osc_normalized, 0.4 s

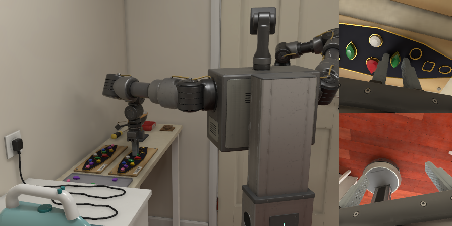R 514 -319 223, 0 0 -100, 0 -100 0, 110. L 563 413 30, 0 0 -100, 90 -43 0, 25. Base. Camera -1220 581 679, 95 -18 -24, -19 -98 -2

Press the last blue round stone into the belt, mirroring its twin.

[0.000, 0.000, 0.000, 0.000, 0.000, 0.000, -1.00, 0.001, -0.002, 0.068, 0.000, 0.000, 0.000, 0.49, 0.000, 0.000, 0.000]
